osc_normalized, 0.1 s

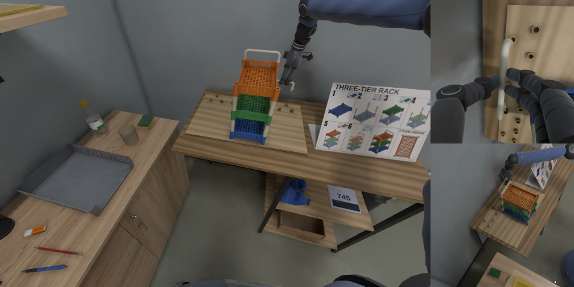R 1035 -428 172, 21 3 -98, -94 28 -19, 7, tips 0 -15 176, 15 14 177, -15 14 177. Base. Camera 139 -10 628, 69 -3 -72, -5 -100 0

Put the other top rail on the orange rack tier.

[0.002, -0.001, 0.147, 0.000, 0.000, 0.000, 1.00, 0.000, 0.000, 0.000, 0.000, 0.000, 0.000, 0.000, 0.000, 0.000, 0.000, 0.000, 0.000]
